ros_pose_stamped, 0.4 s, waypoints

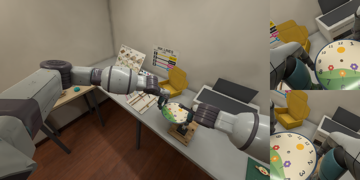R 635 -123 136, 6 13 -99, 94 -34 1, 26, tips 19 26 153, 22 90 154, 9 54 91. L 694 48 137, -5 -11 -99, -94 35 1, 27, tips 21 -25 153, 22 -91 155, 9 -54 93. Base. Camera 150 33 718, 69 29 -66, 39 -92 0
right_pose: {position: {x: 0.6353, y: -0.1232, z: 0.1359}, orientation: {x: -0.817, y: -0.572, z: -0.064, w: 0.037}}
right_gripper: {position: 0.0261}
right_thumb: {thumb_x: 0.0194, thumb_y: 0.0257, thumb_z: 0.1533}
right_index: {index_x: 0.0219, index_y: 0.0904, index_z: 0.1543}
right_middle: {middle_x: 0.0089, middle_y: 0.0540, middle_z: 0.0908}
left_pose: {position: {x: 0.6944, y: 0.0478, z: 0.1374}, orientation: {x: 0.570, y: -0.819, z: 0.033, w: 0.053}}
left_gripper: {position: 0.0270}
left_thumb: {thumb_x: 0.0214, thumb_y: -0.0252, thumb_z: 0.1532}
left_index: {index_x: 0.0218, index_y: -0.0908, index_z: 0.1548}
left_middle: {middle_x: 0.0087, middle_y: -0.0545, middle_z: 0.0930}
base: {forward: 0.0000, left: 0.0000, turn_left: 0.000}

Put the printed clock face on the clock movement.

right_pose: {position: {x: 0.6108, y: -0.1573, z: 0.1324}, orientation: {x: -0.766, y: -0.638, z: -0.061, w: 0.041}}
right_gripper: {position: 0.0254}
right_thumb: {thumb_x: 0.0212, thumb_y: 0.0265, thumb_z: 0.1525}
right_index: {index_x: 0.0218, index_y: 0.0902, index_z: 0.1542}
right_middle: {middle_x: 0.0089, middle_y: 0.0540, middle_z: 0.0909}
left_pose: {position: {x: 0.6394, y: 0.0214, z: 0.1341}, orientation: {x: 0.636, y: -0.769, z: 0.038, w: 0.049}}
left_gripper: {position: 0.0253}
left_thumb: {thumb_x: 0.0222, thumb_y: -0.0263, thumb_z: 0.1535}
left_index: {index_x: 0.0221, index_y: -0.0896, index_z: 0.1543}
left_middle: {middle_x: 0.0089, middle_y: -0.0545, middle_z: 0.0927}
base: {forward: -0.0002, left: -0.0004, turn_left: 0.000}
